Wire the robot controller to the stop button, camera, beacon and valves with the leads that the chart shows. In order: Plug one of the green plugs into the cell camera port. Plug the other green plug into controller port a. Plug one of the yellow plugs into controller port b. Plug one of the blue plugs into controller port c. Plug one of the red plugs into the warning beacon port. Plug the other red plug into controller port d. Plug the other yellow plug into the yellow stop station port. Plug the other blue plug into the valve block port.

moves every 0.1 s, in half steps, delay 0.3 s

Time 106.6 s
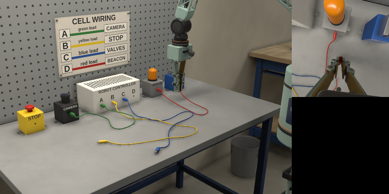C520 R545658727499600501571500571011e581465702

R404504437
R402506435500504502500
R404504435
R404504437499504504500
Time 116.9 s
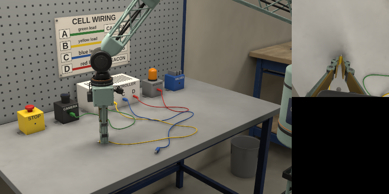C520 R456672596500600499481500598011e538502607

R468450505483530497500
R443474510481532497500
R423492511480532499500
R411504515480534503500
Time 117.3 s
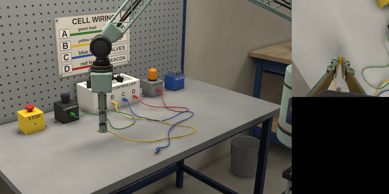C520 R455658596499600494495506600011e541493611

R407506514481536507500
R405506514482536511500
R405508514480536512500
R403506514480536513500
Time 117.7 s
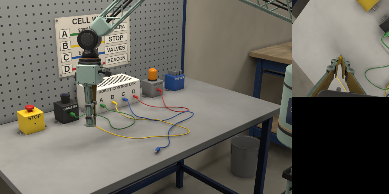C520 R441654598499598483518517597011e537501618

R403506516482536513500
R405506514484536515500
R405508516485536517500
R408514519485536517500
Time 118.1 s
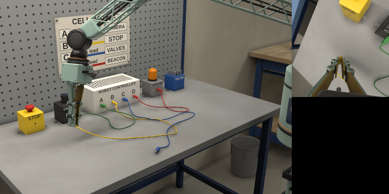C520 R422655601489596473541529587011e532514625

R413520525487534516500
R429526526489528516500
R448526527492520513500
R467522524496514511500
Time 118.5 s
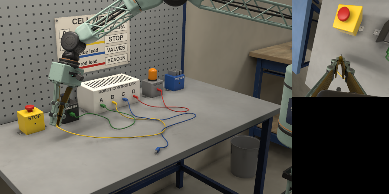C520 R403657604476592468558540571011e528526630

R479518518497510507500
R488512510
R493510507
R495508505500502502500
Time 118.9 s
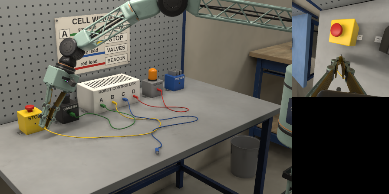C520 R391662609465588467565548559011e526535633

hold
R498502502
hold
hold
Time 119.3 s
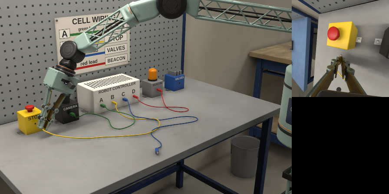C520 R389664611463587467565550557011e526537634

hold
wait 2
R488500510
R475498518
R471500523498500500500
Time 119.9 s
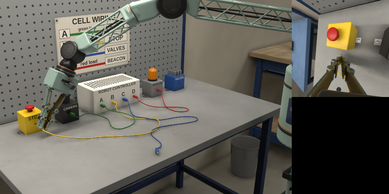C520 R389664611462587467565550557011e526537634

R477498520
R483500519
R485500519
R485502517
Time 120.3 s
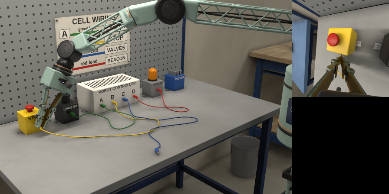C520 R385664614463587467566549557011e525545636

R483502517
R484502515
hold
R496502501
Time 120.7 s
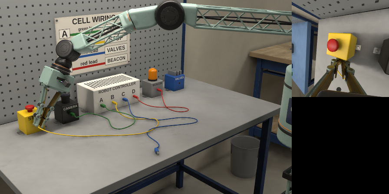C520 R383664617463587467566550557011e525550638

R501502496
hold
hold
hold
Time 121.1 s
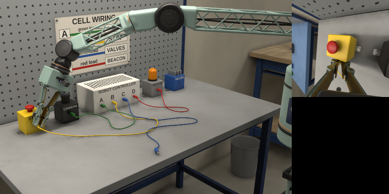C520 R382664618463586466565551556011e525552639

R502500500500500500516
hold
hold
R500500500
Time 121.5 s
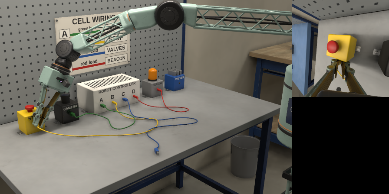C520 R382664618462587467565550557011e525550638

hold
hold
R502492502
R509480505
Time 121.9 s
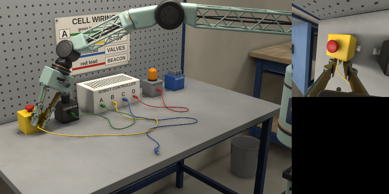C520 R382664617462587467565550557027e525549638

R518468501
R528466487
R534464470
R538464459
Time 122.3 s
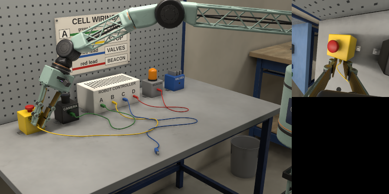C520 R383662618462586467565550556027e525546638

R536468460
R529474467
R518486477
hold
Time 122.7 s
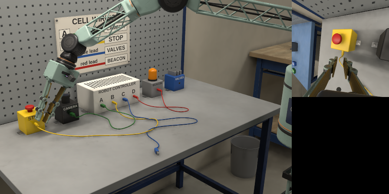C520 R389655613461586467565551556027e528529636

hold
hold
hold
hold
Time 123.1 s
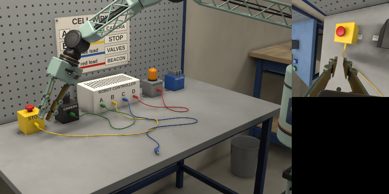C520 R394651608461586468565551556027e530521632

B499500500
B494500500
B486500500
B476500500
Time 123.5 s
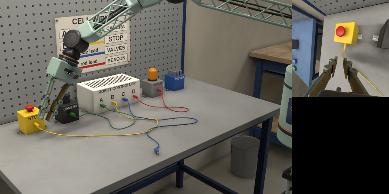C520 R394652608462587467566550557027e529522633

B466500500
B457500500
B449500500
B443500500
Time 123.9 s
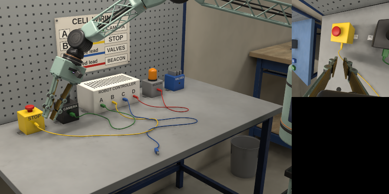C520 R399652612462587467566550557027e533522636

B438500500
B434500500
B433500500
B433500500
